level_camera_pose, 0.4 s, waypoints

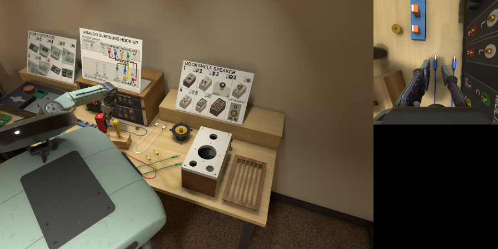R -488 1052 1178, -24 97 9, 36 0 93, 26. Base. Camera 1921, 0 68 73, 100 -1 0
R378763545476597509536500593026 B500500500

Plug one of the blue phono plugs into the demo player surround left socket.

R378775544476597509536500593026
